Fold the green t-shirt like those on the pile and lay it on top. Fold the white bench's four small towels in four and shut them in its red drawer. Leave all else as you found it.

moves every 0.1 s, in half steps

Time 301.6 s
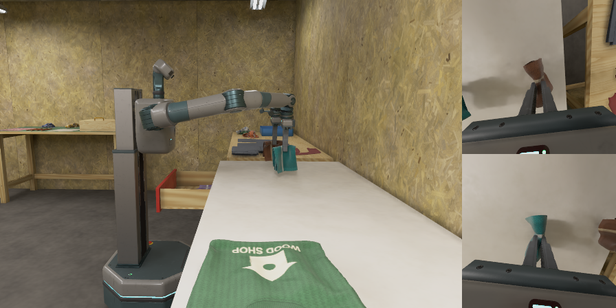C509 R568570695500599513502487599009e500504636 L564571770501599514502486599014e502511817

R420490521496500501500 L428486484494500500500
R414492522 L422490483
R408492522e482478465 L416492481496500501500e485496533
R402494521498500501500 L412494482
R402494519 L410494480
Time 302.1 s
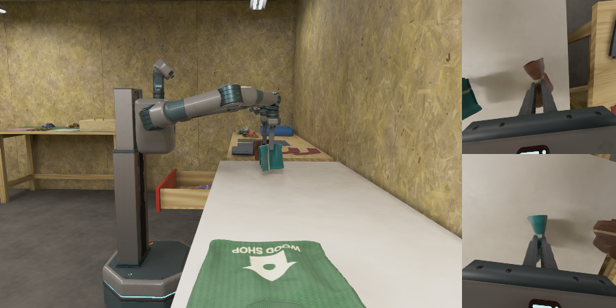C509 R550569700501599511502489599009e496499627 L548569766501599512502488599014e498510826

R402496519 L410496482497500503500
R406498520 L412496482
R408498520498498501500 L413498484
R409498518e488480489 L415498485498500501500
R409498516497500503500 L417498485496500501500
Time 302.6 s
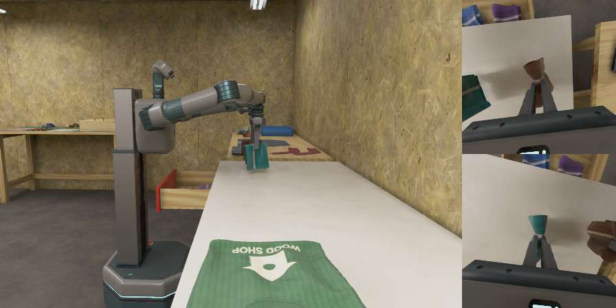C509 R531569704501599510501490599009e492495621 L530569762501599511502489599014e495510832

R411498517 L417498487
R411498517498500501500 L417498487e492498515
R411498517 L417500487e493492511
R410498515 L417498487
R412498515498500501500 L418498490498500501500
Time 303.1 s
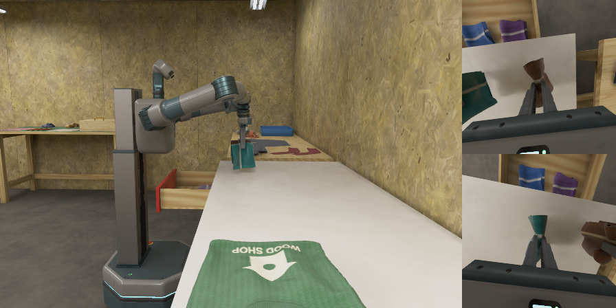C509 R512569707501600510501490600009e490491619 L512569759501600510502490600014e494509835

R427498513 L430498491
R444498511 L448498493
R467498506 L468498496
hold
R494498499
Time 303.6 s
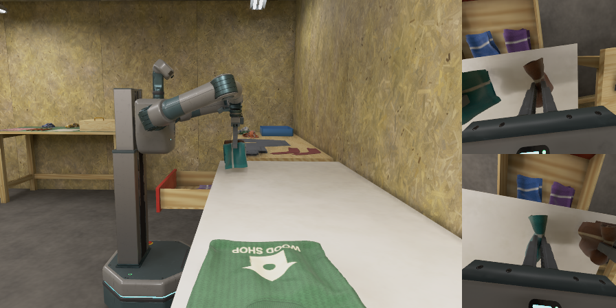C509 R503569709500600509502491600009e489489620 L504569758500600509502491600014e493508836

hold
hold
hold
hold
R496500499498500500500
